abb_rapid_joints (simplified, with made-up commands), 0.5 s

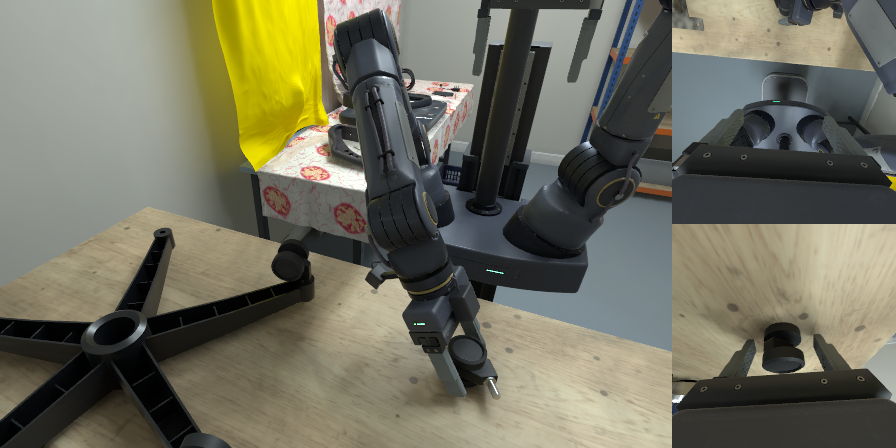R joints -19 47 0 83 11 44 108, 536 47 22, 6 50 -87, -99 13 0, 80. L joints -57 16 -7 67 -12 113 47, 308 31 361, 0 0 -100, 0 -100 0, 110. Torso joints 482. Camera 933 47 463, -77 -38 -52, -43 90 -1
T_ROB_R: MoveAbsJ [-18.7,46.9,0.3,83.2,11.4,43.7,108.0], v10, fine, tool0;
T_ROB_R: g_MoveTo 80.0;
T_ROB_L: MoveAbsJ [-57.3,15.6,-7.3,67.0,-11.7,112.7,46.9], v10, fine, tool0;
T_ROB_L: g_MoveTo 110.0;
Set_torso [482.1];

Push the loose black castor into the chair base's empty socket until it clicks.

T_ROB_R: MoveAbsJ [-18.7,47.0,0.4,83.4,11.4,42.9,107.8], v10, fine, tool0;
T_ROB_R: g_MoveTo 40.0;
